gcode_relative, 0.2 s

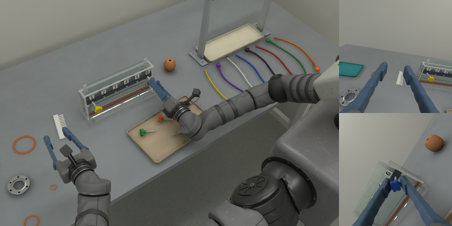R 679 -46 96, 99 -14 0, -9 -63 -77, 24. L 628 394 204, 97 -15 -17, -15 -99 0, 42. Camera -41 622 1118, 44 -46 -77, -69 -72 5

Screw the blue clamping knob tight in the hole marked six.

T1 G91 G1 X0.1 Y0.2 Z0.2 A18.0 B-2.3 C-0.4 S36.7
T2 G91 G1 X0.0 Y-0.1 Z0.0
